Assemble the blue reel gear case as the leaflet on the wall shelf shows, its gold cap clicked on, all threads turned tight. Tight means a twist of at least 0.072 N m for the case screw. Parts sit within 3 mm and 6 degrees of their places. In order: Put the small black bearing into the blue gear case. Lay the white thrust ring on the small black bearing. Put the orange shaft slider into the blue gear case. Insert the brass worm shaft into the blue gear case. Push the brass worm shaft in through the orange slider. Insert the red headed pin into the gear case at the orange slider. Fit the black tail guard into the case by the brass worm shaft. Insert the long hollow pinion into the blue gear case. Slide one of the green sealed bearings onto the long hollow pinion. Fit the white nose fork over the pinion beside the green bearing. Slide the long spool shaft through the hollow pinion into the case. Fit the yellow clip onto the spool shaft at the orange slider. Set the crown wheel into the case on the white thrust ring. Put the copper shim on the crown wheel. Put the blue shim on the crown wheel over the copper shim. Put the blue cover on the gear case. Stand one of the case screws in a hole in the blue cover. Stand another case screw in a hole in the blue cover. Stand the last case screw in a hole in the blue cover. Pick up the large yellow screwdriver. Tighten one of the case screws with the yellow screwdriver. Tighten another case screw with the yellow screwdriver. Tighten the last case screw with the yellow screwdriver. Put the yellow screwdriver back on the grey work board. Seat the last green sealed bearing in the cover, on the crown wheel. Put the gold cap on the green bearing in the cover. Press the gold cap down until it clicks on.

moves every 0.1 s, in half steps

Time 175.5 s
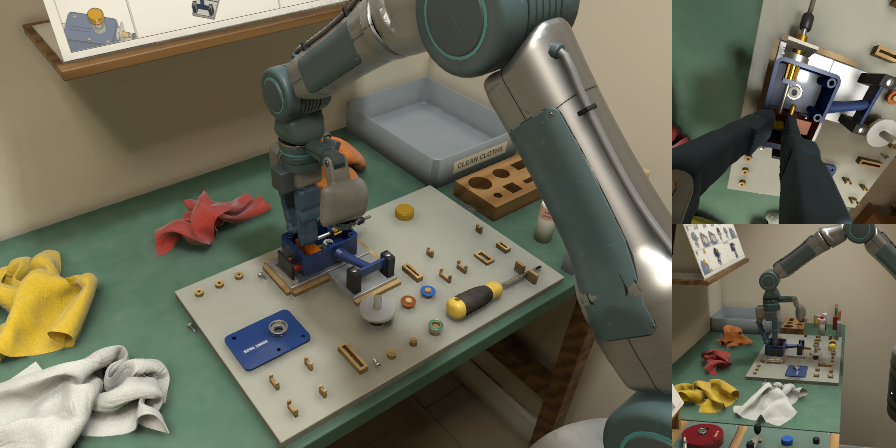C537 R487658444503600495557494418013e532542382

R501498498500500500503
hold
hold
R499498497
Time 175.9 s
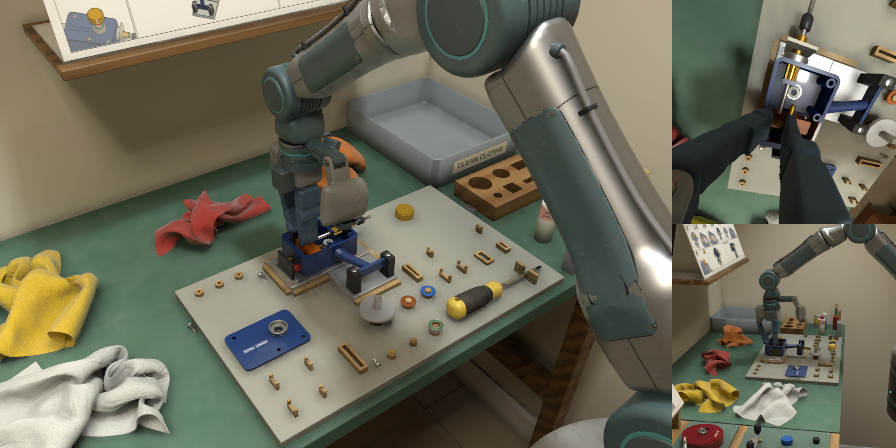C537 R487657444503600495557494418016e532542382

R501494496
R502488497
R501480498
R499474502
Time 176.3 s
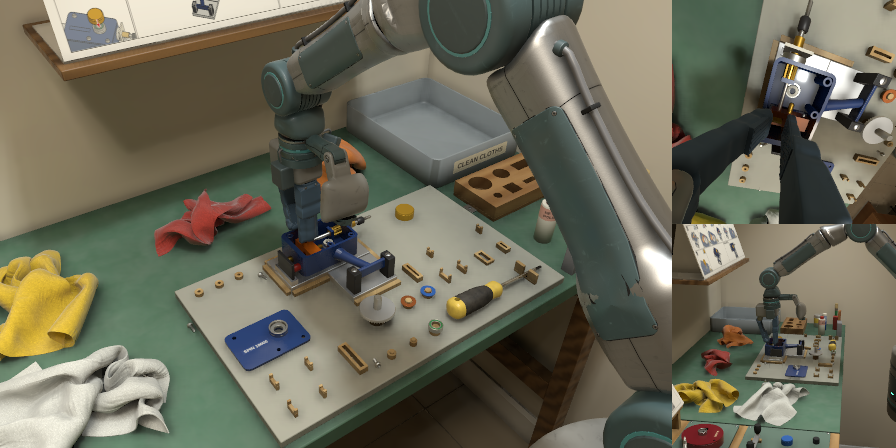C537 R487655444503600495557494418016e533541381

R497478505503500502497
R495486507505500503500
R494494508505500503496
R495496511505500503500
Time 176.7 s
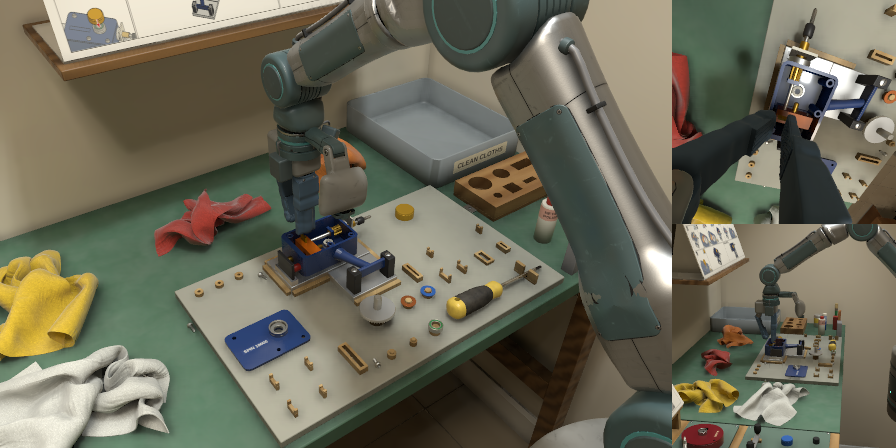C537 R486653445502600497557497418012e534540380

R496498509505500503500
R497496505
hold
R500498500
